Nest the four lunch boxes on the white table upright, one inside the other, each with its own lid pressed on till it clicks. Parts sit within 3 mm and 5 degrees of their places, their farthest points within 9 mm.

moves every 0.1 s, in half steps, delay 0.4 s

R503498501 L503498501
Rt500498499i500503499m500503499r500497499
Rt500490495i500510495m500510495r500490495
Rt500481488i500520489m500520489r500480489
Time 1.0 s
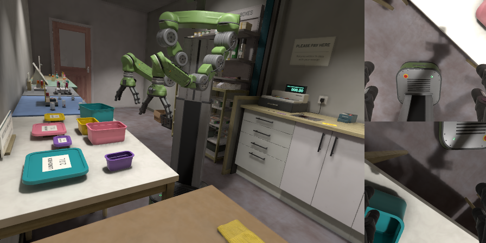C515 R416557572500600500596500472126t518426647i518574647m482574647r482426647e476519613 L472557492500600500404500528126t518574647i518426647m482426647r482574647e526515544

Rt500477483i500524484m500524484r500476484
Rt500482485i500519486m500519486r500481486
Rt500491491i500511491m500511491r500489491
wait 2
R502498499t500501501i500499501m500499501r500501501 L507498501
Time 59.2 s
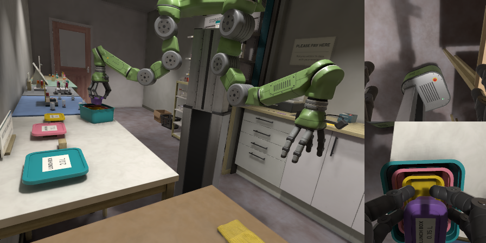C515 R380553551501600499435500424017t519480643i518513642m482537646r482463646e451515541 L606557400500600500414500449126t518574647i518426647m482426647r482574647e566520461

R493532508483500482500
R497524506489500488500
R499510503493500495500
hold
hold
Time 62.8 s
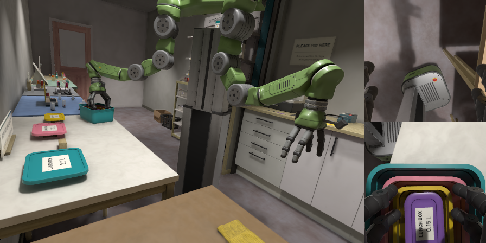C515 R380569552527593476437498422070t519457647i518543647m482544647r482457646e437511547 L606557400500600500414500449126t518574647i518426647m482426647r482574647e566520461

R483502518521500523500
R483502518521500523500
R484500517518500520500
R489502513514500518500
R493502508508500511500
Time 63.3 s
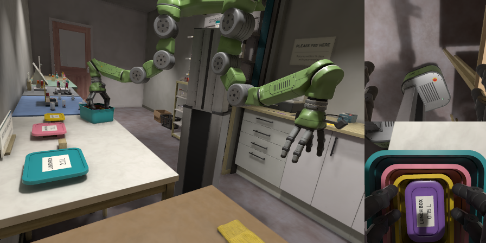C515 R376569555516598486437499422070t519457647i518543647m482544647r482457646e441515546 L606557400500600500414500449126t518574647i518426647m482426647r482574647e566520461

R499506503
R501506502
hold
R501502502
hold
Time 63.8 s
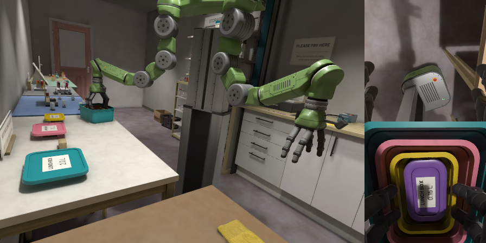C515 R372570559500600500437500422070t519457647i518543647m482544647r482457646e446520543 L606557400500600500414500449126t518574647i518426647m482426647r482574647e566520461

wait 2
R498500501500502500500
R496500502500504500500
R496500500500504500500
R496500500
R498500501500502500500
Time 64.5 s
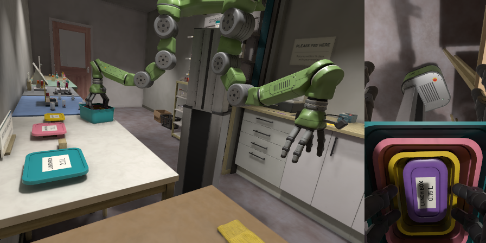C515 R372571559500600500437500422070t519457647i518543647m482544647r482457646e446520543 L606557400500600500414500449126t518574647i518426647m482426647r482574647e566520461

hold
hold
R498500501500502500500
R496500502m500499500
R496500502500504500500
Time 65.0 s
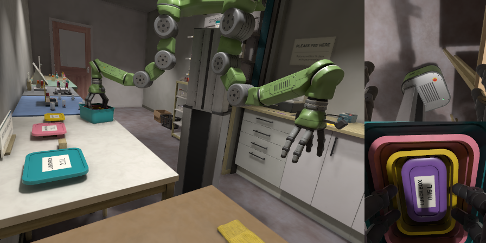C515 R371571559500600500435500424070t519457647i518543647m482543647r482457646e445520543 L606557400500600500414500449126t518574647i518426647m482426647r482574647e566520461

R496500502500504500500
hold
hold
hold
R503488501t500506500i500494500m500494500r500506500e498510501
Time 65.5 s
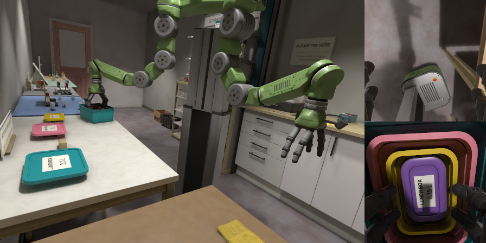C515 R370571559500600500433500426070t519457647i518543647m482543646r482457646e445520543 L606557400500600500414500449126t518574647i518426647m482426647r482574647e566520461

R503480501t500511500i500489500m500489500r500511500e498504501 Le502506499
R500482500t500512500i500488500m500488500r500512500
R502492499500498500500t500511500i500489500m500489500r500512500
R504500498500496500500t500507498i500490498m500490498r500510498
R506502499500494500500t500502500i500498500m500499500r500501500
R505504497500494500500t500502500i500498500m500498500r500502500
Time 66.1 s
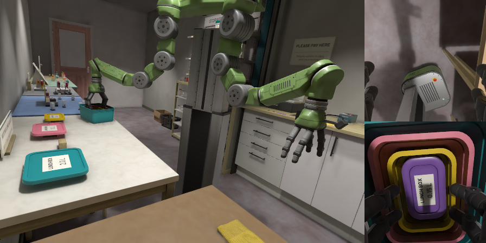C515 R370570559500600500433500426064t519460647i518540647m482540646r482459646e444521544 L606557400500600500414500449126t518574647i518426647m482426647r482574647e567521461

R505506497500494500500t500508499i500490498m500490498r500510498
R504508498500494500500t500501500i500499500m500499500r500501500
R503508501
R503506501
Ri500503501
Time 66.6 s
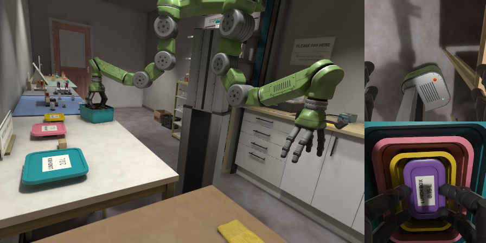C515 R371569559500600500435500424039t519472646i518528646m482528646r482472646e445520543 L606557400500600500414500449126t518574647i518426647m482426647r482574647e567521461

Rm500501501r500499501
Rt500501500i500499500m500499500r500501500
Rt500504499i500494498m500495499r500505499
R501500502t500501500i500498500m500498500r500502500
R501506502t500505499i500493499m500493499r500507499
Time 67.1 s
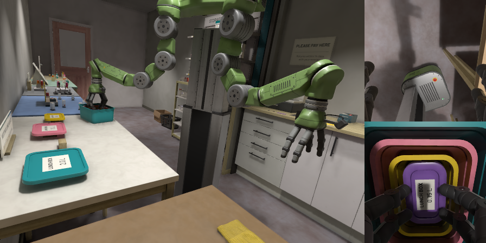C515 R371571558500600500437500422037t519474646i518527647m482527646r482473646e446521543 L606557400500600500414500449126t518574647i518426647m482426647r482574647e567521461

R501514502t500499501i500502501m500501501r500499501
R500512500
R500508500
hold
Rm500502500r500498500
hold
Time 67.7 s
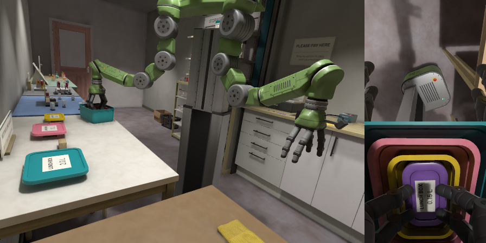C515 R371572558500600500437500422028t519478646i518522646m482522646r482478646e446521543 L606557400500600500414500449126t518574647i518426647m482426647r482574647e567521461

Rm500503500
Rt499500500m500502501
R502502504
hold
R500502504500502500500r500500501
R498504505500504500500m500499500r500501500
R499504507
R499504507i500500501
R500504504500502500500t501500500i500499500
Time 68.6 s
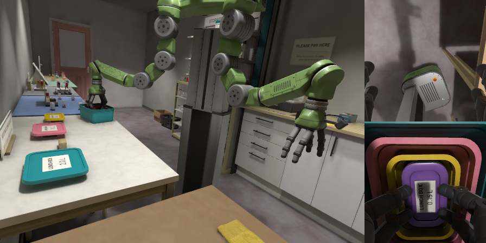C515 R371573558500600500437500422033t518476647i518525646m482526647r482475646e446521543 L606557400500600500414500449126t518574647i518426647m482426647r482574647e567521461

hold
Rm500499500
Rm500499500
R501500502
R501490502m500499500
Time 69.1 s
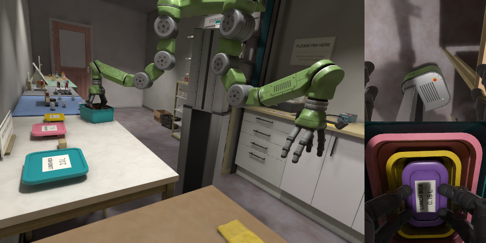C515 R371573559499600500436500423033t518476647i518525647m482525647r482475646e445521543 L606558400500600500414500449126t518574647i518426647m482426647r482574647e567521461

R501476502
R501462502
R502458499t500497500i500503500m500503500r500498500
R497464499t500492500i500509500m500509500r500492500
R489476497499502498500t500487500i500514500m500514500r500487500
R474486494499508498500t500484500i500517500m500517500r500483500
R456492490500516500500t500482500i500518500m500518500r500482500
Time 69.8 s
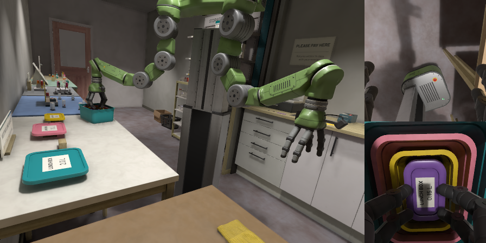C515 R371570559500600500435500424032t519476647i518524646m482524647r482475646e445520543 L606557400500600500414500449126t518574647i518426647m482426647r482574647e567521461

R440494485500522500500t500482500i500519500m500518500r500481500
R429496481500526500500t500482500i500519500m500519500r500481500
R422498478500528500500t500487500i500514500m500514500r500486500
R422498476498528501500
R431498480499526503500
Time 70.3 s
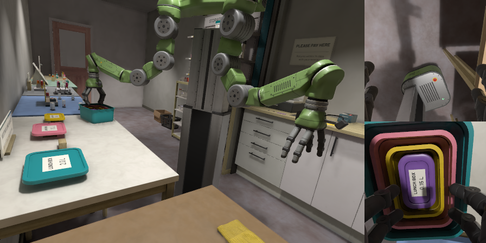C515 R365563558500600500431500427069t519457647i518542647m482542647r482458647e439517544 L606557400500600500414500449126t518574647i518426647m482426647r482574647e567521461

R441498484501522502500
R458498489501514502500
R471496493499508503500
R486498496
hold
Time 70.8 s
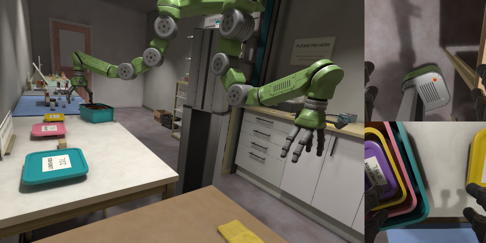C515 R348562553501600500417501444107t519439647i518561647m482561647r482439647e421510543 L606557400500600500414500449126t518574647i518426647m482426647r482574647e567521461

hold
hold
B504500504
B514499513
B527498525
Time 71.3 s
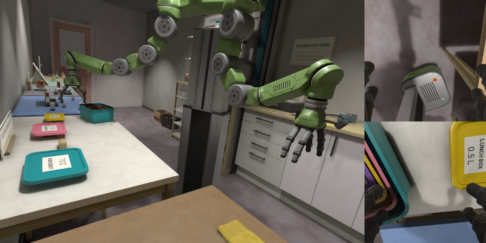C515 R339562550501600500412501452107t519438647i518561647m482561647r482439647e415506543 L606557400500600500414500449126t518574647i518426647m482426647r482574647e567521461

B535497532
B533497530
B522498520
hold
hold
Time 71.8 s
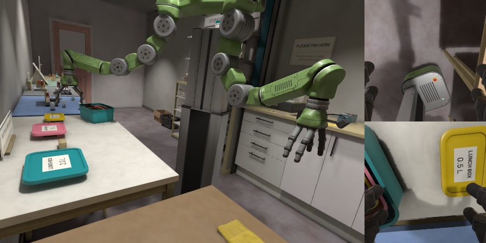C515 R336562541500600499414499449107t519438647i518561647m482561647r482439647e411506535 L608557401499600500416499446126t518574647i518426647m482426647r482574647e565521458

hold
hold
hold
hold
hold
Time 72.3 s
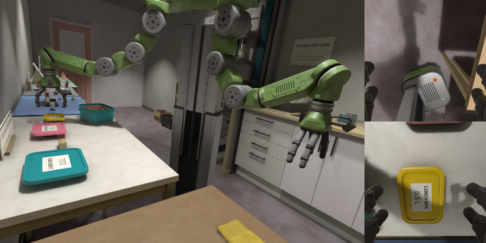C515 R327563519501600501417501444107t519438647i518562647m482561647r482439647e405506521 L607558396500600501419501441126t518574647i518426647m482426647r482574647e563521453

hold
hold
hold
R506522506
R505552502
